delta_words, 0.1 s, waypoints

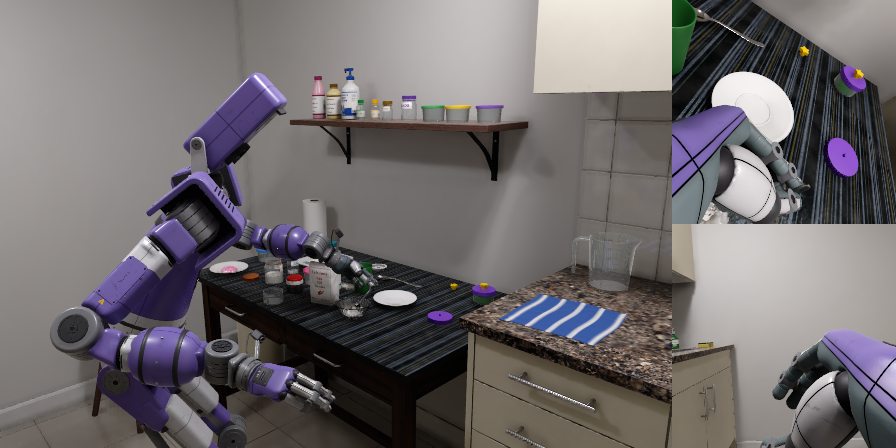R -39 559 908, 82 58 -3, 34 -52 -78, 35, tips 15 22 124, 24 72 125, 6 72 125, -10 40 66. L 101 595 1640, 62 49 -61, -44 -42 -79, 0, tips 17 -40 124, 25 -52 126, 7 -52 125, -10 -43 56. Base. Camera 710, -1 23 97, 100 2 0

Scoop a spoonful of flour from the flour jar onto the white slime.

R away 1 close 1t499499500r500500499 L left 14 away 25 tipaway 0t503480492i496514494m498510495r500500500 B500500500
